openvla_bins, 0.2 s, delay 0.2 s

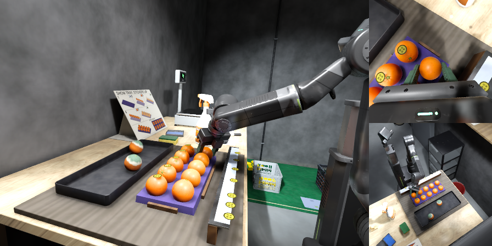R 85 121 789, -23 75 62, 92 -4 39, 56. Base. Camera 319, 5 -98 -19

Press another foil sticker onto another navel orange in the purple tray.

128 128 128 128 128 128 161 128 128 128
